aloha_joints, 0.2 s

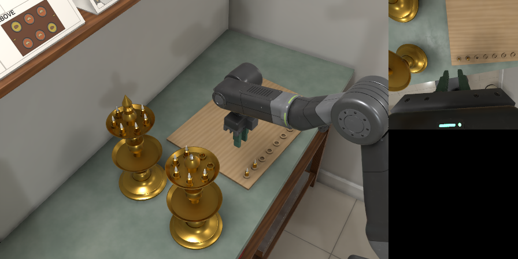R joints 24 36 70 0 74 -4, 535 -278 998, 0 0 -100, -34 -94 0, 22. Torso joints 411. Base. Camera 346 550 1912, 26 -65 -72, -94 -34 -4
[0.412, 0.629, 1.218, 0.001, 1.294, -0.061, 0.20, 0.411, 0.000, 0.000, 0.000]

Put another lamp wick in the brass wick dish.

[0.478, 0.666, 1.264, -0.003, 1.210, -0.126, 0.22, 0.411, 0.000, 0.000, 0.000]
